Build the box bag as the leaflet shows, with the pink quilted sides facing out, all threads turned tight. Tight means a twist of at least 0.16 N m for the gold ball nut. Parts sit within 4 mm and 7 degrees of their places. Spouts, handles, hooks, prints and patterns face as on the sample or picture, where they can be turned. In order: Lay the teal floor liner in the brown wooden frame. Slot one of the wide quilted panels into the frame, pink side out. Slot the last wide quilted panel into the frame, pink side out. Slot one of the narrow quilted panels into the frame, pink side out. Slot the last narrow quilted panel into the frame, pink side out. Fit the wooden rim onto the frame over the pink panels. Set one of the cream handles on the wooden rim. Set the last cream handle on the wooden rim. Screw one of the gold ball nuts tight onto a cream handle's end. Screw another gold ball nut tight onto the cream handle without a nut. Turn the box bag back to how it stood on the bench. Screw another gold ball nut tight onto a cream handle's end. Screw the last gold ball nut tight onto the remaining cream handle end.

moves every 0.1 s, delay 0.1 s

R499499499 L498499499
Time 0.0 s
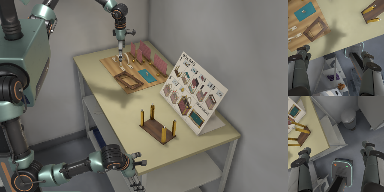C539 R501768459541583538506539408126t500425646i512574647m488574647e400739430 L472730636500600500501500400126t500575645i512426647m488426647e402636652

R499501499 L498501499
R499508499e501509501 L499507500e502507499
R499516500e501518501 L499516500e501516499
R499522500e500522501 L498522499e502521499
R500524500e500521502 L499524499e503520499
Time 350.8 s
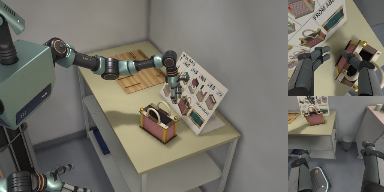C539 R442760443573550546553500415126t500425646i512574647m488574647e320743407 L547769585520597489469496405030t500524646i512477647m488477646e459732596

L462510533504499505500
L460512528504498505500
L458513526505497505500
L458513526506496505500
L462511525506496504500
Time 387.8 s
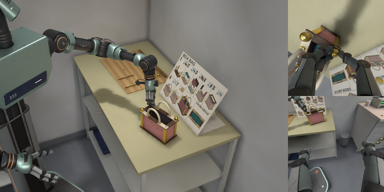C539 R412760460581550530534500406126t500425646i512574647m488574647e286743451 L516779588511599489547505588011t500514644i512486646m488486646e445727639

L498500499506556493500t500487495i500512496
L498500499506555493500
L498500499506555494500t500488495i500510497m500509496
L498500499506555494500t500494498i500504499m500504499
L498500499506556494500t500500499i500499500m500499500
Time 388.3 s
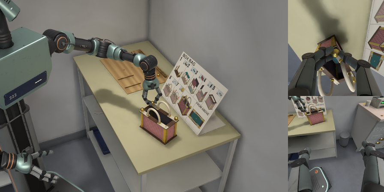C539 R412760460581550530534500406126t500425646i512574647m488574647e286743451 L517779587511599489598490516011t500515645i512487645m488487645e445728639

L498500499504540495500t500501500i500498500m500498500
L499499500502517498500t500502500i500497500m500496500
L499498500499490501500t500502500i500497500m500496500
L499498500496468503500i500497500
L499497501495456505500m500499500
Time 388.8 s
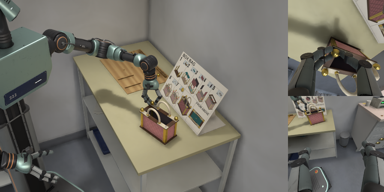C539 R412760460581550530534500406126t500425646i512574647m488574647e286743451 L516779587511599489594486468018t500518645i512484645m488483645e445728639

L499497501497452507500
L499497501498452507500t500502500i500499501m500499501
L499497500499452507500i500499501m500498501
L499497500499452507500i500499501
L499497500500452506500i500499500
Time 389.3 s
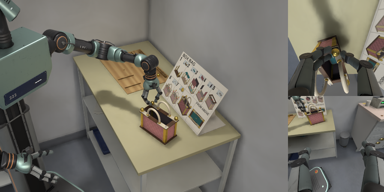C539 R412760460581550530534500406126t500425646i512574647m488574647e286743451 L516778587507599492582498557022t500520645i512481646m488481646e446731635

L499498501501452506500t500501500i500499500
L499500501501452505500
L498501500502453504500
L498501500502452504500
L498500500502465503500
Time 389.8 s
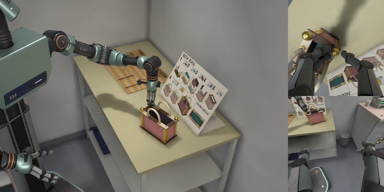C539 R412760460581550530534500406126t500425646i512574647m488574647e286743451 L516778588502600498508501600024t500521645i512480646m488480646e448735628

L499499500501485501500
hold
Lt500499500i500501500m500501500
Lt500496500i500504500m500504500
hold
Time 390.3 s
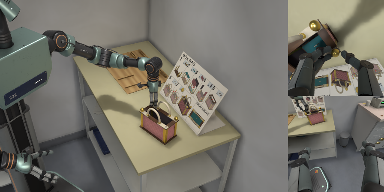C539 R411760460581550530534500406126t500425646i512574647m488574647e286743451 L516779588500600500485500599022t500520645i512481646m488481646e448736627

Lt500496500i500504500m500504500
Lt500496500i500504500m500505500
Lt500496500i500504500m500499500
Lt500501500i500504500m500499500
Lt500501500i500505500
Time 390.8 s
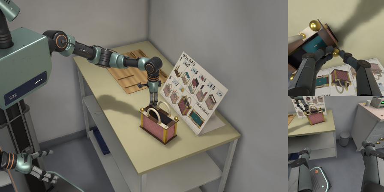C539 R411760459581550530534500406126t500425646i512574647m488574647e286743451 L516779588500600500486500599015t500516646i512486647m488483647e448736627

Lt500491497i500506498m500509498
Lt500480491i500514494m500517494
Lt500480491i500514493
Lt500479489i500516492m500516493
Lm500516493
L499501500t500479490i500516493m500517493
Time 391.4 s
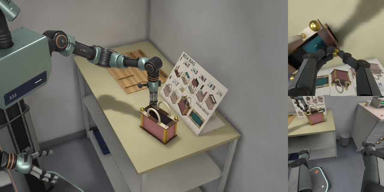C539 R411760460581550530534500406126t500425646i512574647m488574647e286743451 L516779588500600500486500599009t500514644i512488646m488486646e448736627

L499503500t500478489m500518492
L499506500t500476487i500518491m500519491
L499509500t500473485i500521490m500522490
L499510500500513500500t500471484i500523489m500523489
L500510500500532501500t500471483i500522489
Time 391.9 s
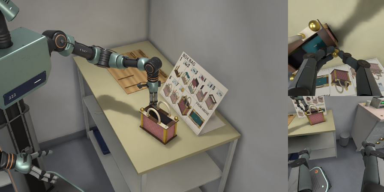C539 R411760459581550530534500406126t500425646i512574647m488574647e286743451 L516779588501600500487500599008t500513644i512489646m488487646e448736627

L500509500500544501500
L500509500500546501500
L500509499500547501500
L500509499500546501500
L500509499500547501500
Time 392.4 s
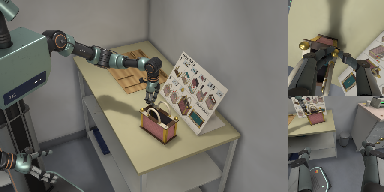C539 R411760459581550530534500406126t500425646i512574647m488574647e286743451 L516779588501600500561499579008t500513644i512489645m488487646e448736626

L500509499500547501500
L499509499500547501500
L499509498500545501500
L499509499500533501500
L499509499499516501500
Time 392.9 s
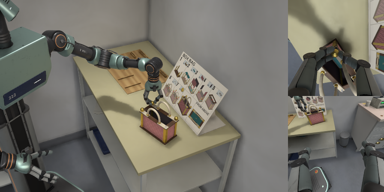C539 R411760459581550530534500406126t500425646i512574647m488574647e286743451 L517779587501600500600499505008t500513644i512488645m488487646e449737625

hold
hold
L498503499t500481491i500515494m500516494
L498499499t500495498i500504499m500504499
L498498499t500501500i500499500m500499500
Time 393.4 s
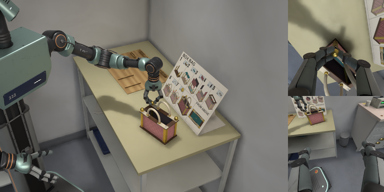C539 R411760459581550530534500406126t500425646i512574647m488574647e286743451 L517779587500600500600500502009t500513644i512488646m488486646e449736625

L498498499500496500500t500502500i500498500m500498500
L498498500499478499500t500503500i500497500m500497500
L498498500497459498500i500497500
L498497501496450498500t500502500
L498497502495446498500t500500499i500498499
